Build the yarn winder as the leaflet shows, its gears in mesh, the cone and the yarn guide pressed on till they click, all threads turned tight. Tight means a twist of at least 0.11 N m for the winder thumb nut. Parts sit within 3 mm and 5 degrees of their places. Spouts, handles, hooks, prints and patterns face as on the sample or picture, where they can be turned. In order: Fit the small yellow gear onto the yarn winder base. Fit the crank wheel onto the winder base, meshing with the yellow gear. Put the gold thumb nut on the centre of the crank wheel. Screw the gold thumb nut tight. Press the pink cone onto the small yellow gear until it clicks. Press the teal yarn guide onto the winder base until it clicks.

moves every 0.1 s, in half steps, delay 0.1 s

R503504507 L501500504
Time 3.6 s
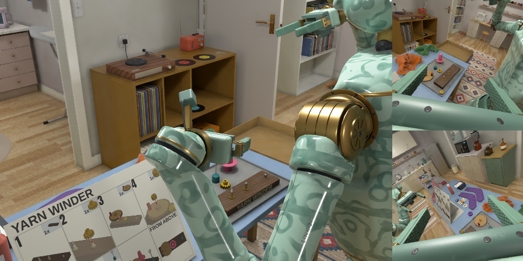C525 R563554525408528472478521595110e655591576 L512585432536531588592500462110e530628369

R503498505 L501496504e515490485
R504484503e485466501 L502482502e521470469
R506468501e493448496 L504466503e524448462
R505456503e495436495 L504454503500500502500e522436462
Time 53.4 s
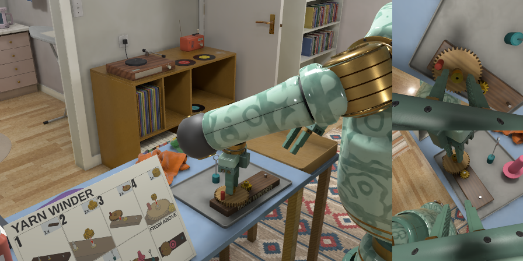C525 R570637510448582477460500592027e656576567 L525659495500600500540500592034e503584433

hold
hold
L499502504500500500495
hold
L499502504500500500495
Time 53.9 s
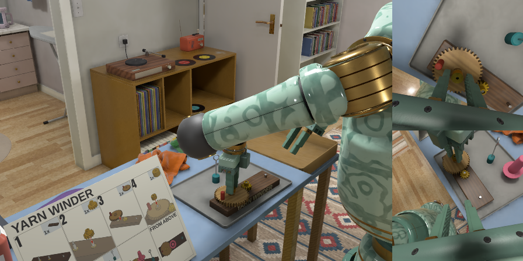C525 R570637510448582477460500592027e656576567 L525659495500600500540500591029e503584433

hold
L500504502500500500495
hold
L502504502500500500495
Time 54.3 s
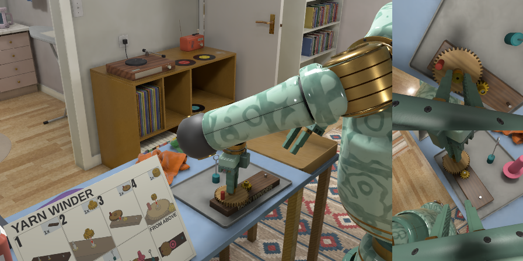C525 R570637510448582477460500592027e656576567 L525659495500600501540500591021e503584433

hold
L500506502
L500510502
L500512502500524500500
L500512502498568500500
L500512502498600500500
L500514502500612500500
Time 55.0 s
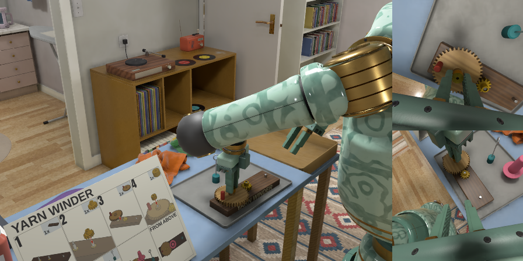C525 R570637509448582477460500592027e656576567 L525659495500600501559500581021e503582434

L500514502500614500500
L500514502498614500500
L500514502498614500500
L498514502498614500500
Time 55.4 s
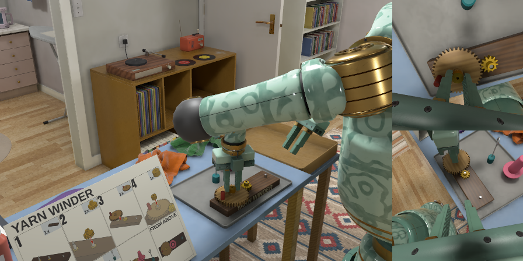C525 R570637509448582477460500592027e656576567 L525659496500600501599500514021e501576437

L498512502500590500500
L498512502500548500500
L498512502
hold
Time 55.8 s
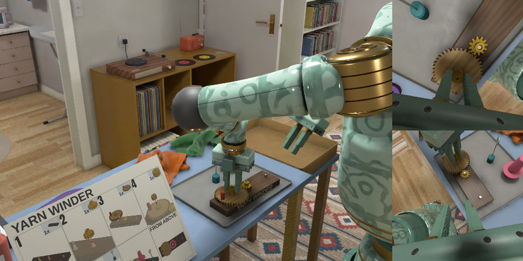C525 R570637509448582477460500592027e656576567 L526659496500600501590500456021e501572440

hold
L500512502500540500500
L499512504500578500500
L499510504498596500500
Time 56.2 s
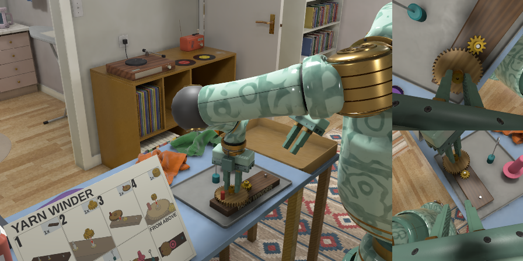C525 R570637509448582477460500592027e656576567 L526659496500600501585500447022e501571440

L499508504498592502500
L499508504500562500500
hold
L497506504500506500500
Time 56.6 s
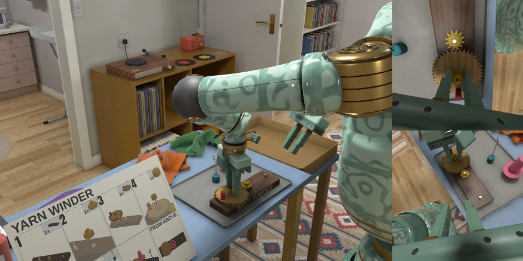C525 R570637510448582477460500592027e656576567 L526660496500600500542500409021e501568443

hold
L497506504500502500513
hold
hold
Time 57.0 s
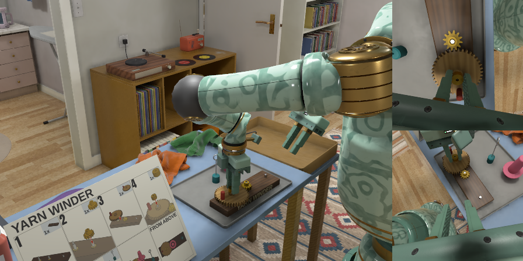C525 R570637510448582477460500592027e656576567 L526660496500600500539500408023e501567443

hold
R499504506500500500540
R487506514500504500500 L500496502
R472508527500506502500 L497486504
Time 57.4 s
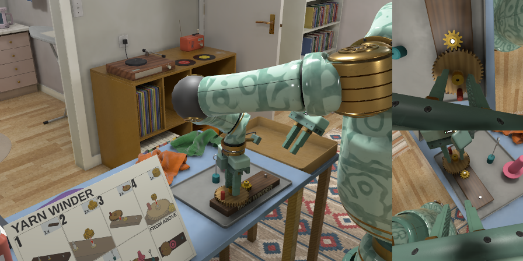C525 R570637510448582477461500592030e656576567 L526660496500600501539500408034e501568443

R448514545498510502500 L493470505500496500500
R428520561498514502500e445506497 L487458505503492496500
R414522570500518502500e438506495 L474454507506486491500
R410522573499518504500e435510491 L462454508507480487500
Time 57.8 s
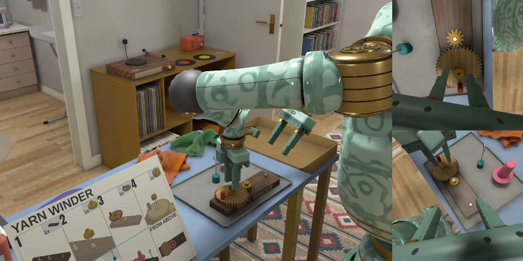C525 R560639518446582480467501594067e651576566 L525654496501600502541501409034e499564441

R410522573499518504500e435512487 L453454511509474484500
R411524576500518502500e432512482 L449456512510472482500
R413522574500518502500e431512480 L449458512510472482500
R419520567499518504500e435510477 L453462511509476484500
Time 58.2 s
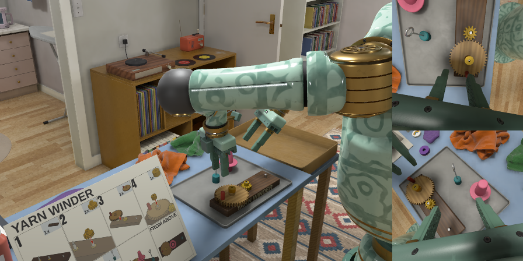C525 R541644533442581487480501598067e639578564 L516643497512599510556501417034e494560432

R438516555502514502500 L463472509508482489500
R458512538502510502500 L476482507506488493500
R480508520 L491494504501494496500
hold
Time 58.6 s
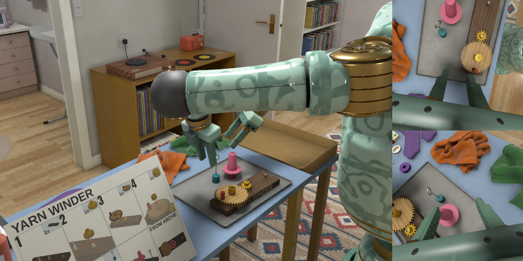C525 R528646543440580493489500599067e629580561 L508636499518597518567501426034e492558425

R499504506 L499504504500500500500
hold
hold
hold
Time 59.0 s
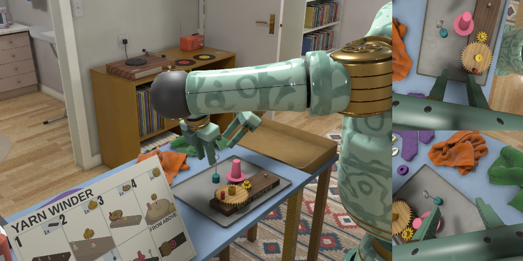C525 R527647544439579494490500600067e629580561 L508636499519597518568500427034e492559425

hold
R502496490500494500500
R505488475500488500500
R510480453498478500500
